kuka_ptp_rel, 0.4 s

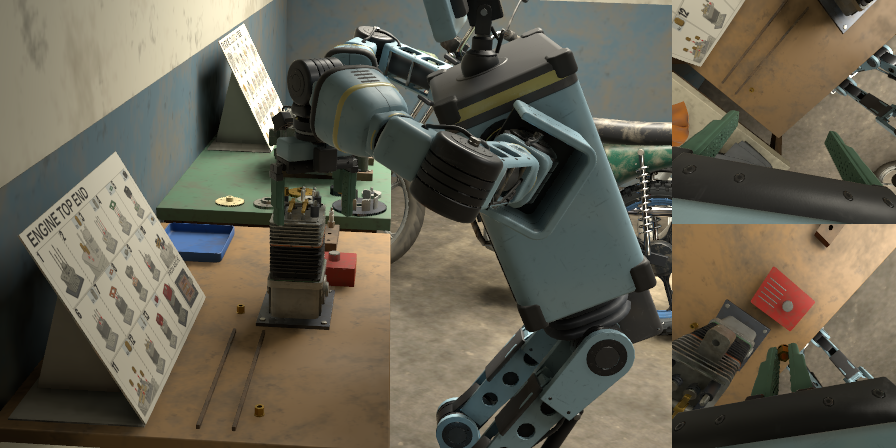R joints 135 41 -101 130 102 -82 -53, 364 -145 224, 0 0 -100, -64 -77 0, 13. L joints 142 70 -94 122 -71 103 -5, 389 332 316, 0 0 -100, -86 -51 0, 110. Torso joints 413. Base. Camera 292 1693 760, 4 -95 -32, -100 -6 3

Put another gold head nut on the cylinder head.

R: PTP_REL {A1 0.31, A2 -16.51, A3 7.58, A4 -14.98, A5 5.48, A6 -4.84, A7 -36.14}
R: GRIP(0.2)
L: PTP_REL {A1 0.45, A2 -0.03, A3 0.30, A4 -0.11, A5 0.32, A6 0.36, A7 0.05}
SET_torso({t1 -2.6})
